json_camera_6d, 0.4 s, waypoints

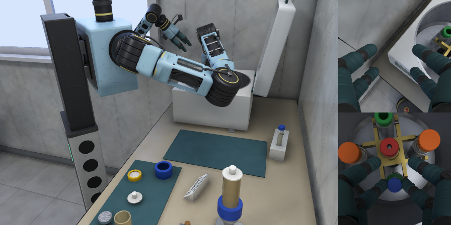R 204 -175 1182, 28 55 79, 88 18 -44, 34, tips 18 -25 131, 19 25 131, -19 16 132, -19 -16 133. L 76 -339 1347, 67 54 51, 32 41 -85, 45, tips 19 31 131, 19 -31 132, -19 -31 131, -19 31 131. Base. Camera 602, -5 -89 -45
{"right": {"position": [0.204, -0.175, 1.182], "rotation": [0.383, -0.814, 0.436, 0.880, 0.178, -0.440], "gripper": 0.034, "thumb": [0.018, -0.025, 0.131], "index": [0.019, 0.025, 0.131], "middle": [-0.019, 0.016, 0.132], "ring": [-0.019, -0.016, 0.133]}, "left": {"position": [0.076, -0.339, 1.347], "rotation": [0.669, -0.736, -0.103, 0.323, 0.413, -0.852], "gripper": 0.045, "thumb": [0.019, 0.031, 0.131], "index": [0.019, -0.031, 0.132], "middle": [-0.019, -0.031, 0.131], "ring": [-0.019, 0.031, 0.131]}, "base": [0.000, 0.000, 0.000]}

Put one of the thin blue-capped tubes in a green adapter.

{"right": {"position": [0.205, -0.174, 1.182], "rotation": [0.394, -0.807, 0.439, 0.875, 0.183, -0.449], "gripper": 0.039, "thumb": [0.018, -0.027, 0.131], "index": [0.019, 0.027, 0.131], "middle": [-0.019, 0.020, 0.132], "ring": [-0.019, -0.019, 0.133]}, "left": {"position": [0.076, -0.339, 1.347], "rotation": [0.672, -0.734, -0.104, 0.324, 0.417, -0.849], "gripper": 0.045, "thumb": [0.019, 0.031, 0.131], "index": [0.019, -0.031, 0.132], "middle": [-0.019, -0.031, 0.131], "ring": [-0.019, 0.032, 0.132]}, "base": [0.000, 0.000, 0.000]}
